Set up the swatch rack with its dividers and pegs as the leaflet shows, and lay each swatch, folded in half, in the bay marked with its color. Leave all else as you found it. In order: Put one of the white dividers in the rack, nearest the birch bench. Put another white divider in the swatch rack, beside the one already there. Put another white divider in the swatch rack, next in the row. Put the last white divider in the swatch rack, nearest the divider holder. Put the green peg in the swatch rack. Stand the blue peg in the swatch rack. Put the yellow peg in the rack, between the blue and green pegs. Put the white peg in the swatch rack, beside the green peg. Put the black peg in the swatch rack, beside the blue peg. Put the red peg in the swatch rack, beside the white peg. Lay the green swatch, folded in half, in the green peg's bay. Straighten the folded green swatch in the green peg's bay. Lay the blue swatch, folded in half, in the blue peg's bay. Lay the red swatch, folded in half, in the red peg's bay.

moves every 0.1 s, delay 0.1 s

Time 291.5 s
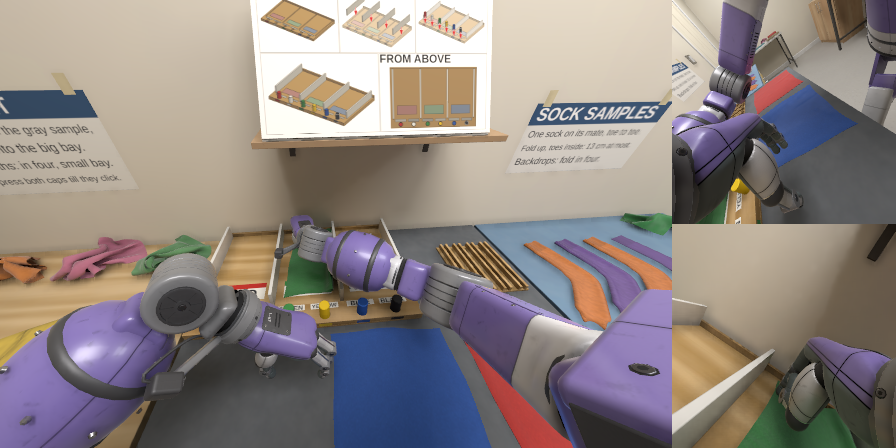C535 R470615387479589541478455586000t521544580i517547624m506543574r490540566e551579308 L485600288500600500401500490066t515494624i523413625m506413626r490460566e412578241 E472536

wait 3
R500501500
hold
R501501500
R502501500i500501500
R504502501
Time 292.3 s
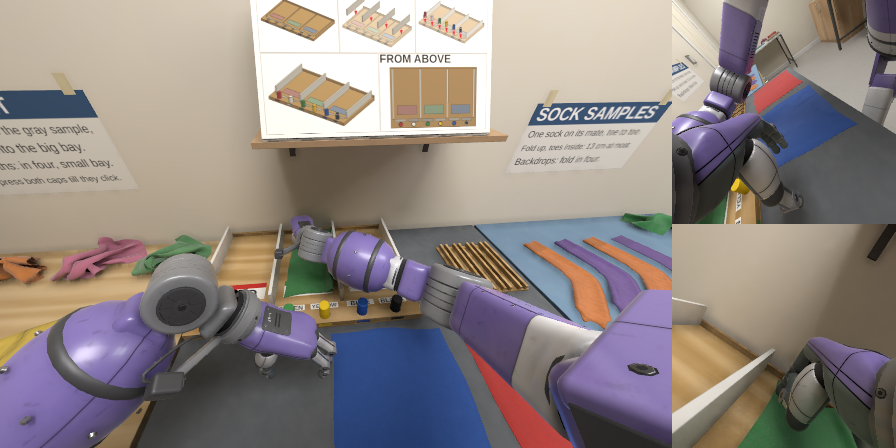C535 R470615387478589541478455586000t521544580i517547624m506543574r490540566e551579308 L485600288501600500401500490066t515494624i523413625m506413626r490460566e412578241 E472536

R505502501
R506502501i500499500
R506501501i500497499
R506501501i500498500
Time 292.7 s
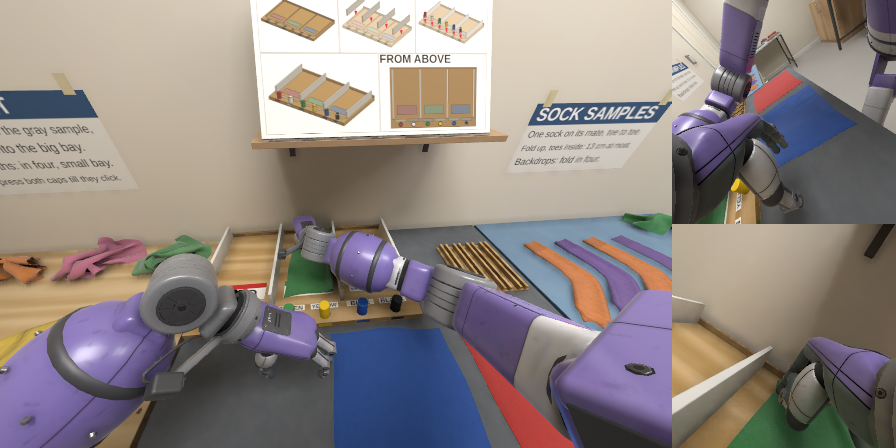C535 R472615388478589541478455586000t521544580i517549625m506543574r490540566e552579308 L485600289501600500401501490066t515494624i523413625m506413626r490460566e412578241 E472536

R505502501
R505502501i500501500
R506502502
R506501502500500500500
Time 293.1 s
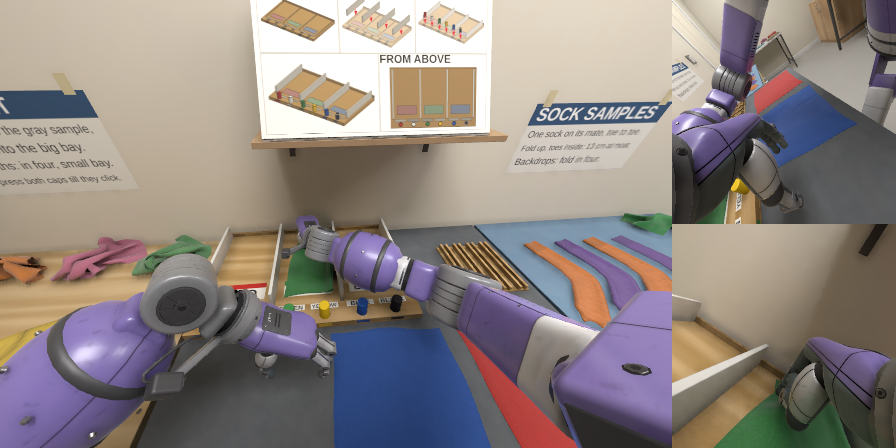C535 R474615388478588541479455586000t521544580i517546624m506543574r490540566e554579308 L485600289501600500401501490066t515494624i523413625m506413626r490460566e412578241 E472536

R506501501
R505501501
hold
Ri499503501
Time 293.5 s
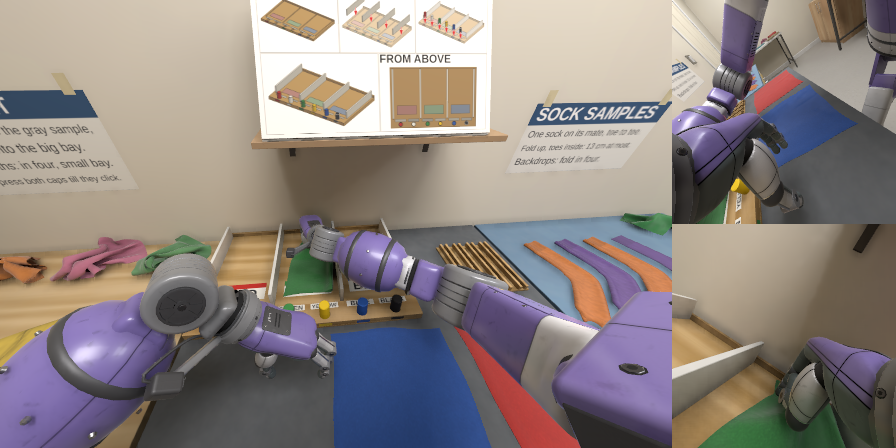C535 R476615389478588541479454586000t521544580i518546624m506543574r490540566e556579307 L485600288501600500401501490066t515494624i523413625m506413626r490460566e412578241 E472536

hold
Ri499504501
R498501499i499504501
R495501498
R494501497i499505501
